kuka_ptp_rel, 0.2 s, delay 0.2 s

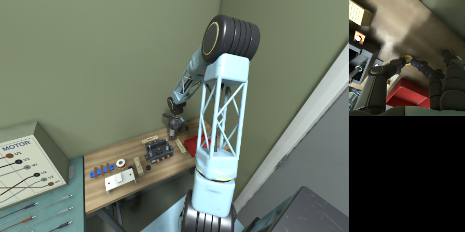R joints 50 33 26 121 -27 32 67, 546 -255 881, 1 0 -100, 32 -95 0, 10, tips 0 -14 176, 30 95 176, 0 20 178, -30 97 176. Torso joints 489. Camera 8 153 1648, 61 -44 -66, -59 -81 0

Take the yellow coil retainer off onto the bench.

PTP_REL {A1 0.06, A2 -0.14, A3 0.08, A4 0.06, A5 0.09, A6 0.07, A7 -0.06}
GRIP(0.0)
SET_thumb({thumb_x 0.0, thumb_y -12.4, thumb_z 8.3})
SET_index({index_x 0.0, index_y 8.6, index_z -4.1})
SET_middle({middle_x 0.0, middle_y 13.4, middle_z 13.5})
SET_ring({ring_x 0.0, ring_y 7.6, ring_z -4.1})
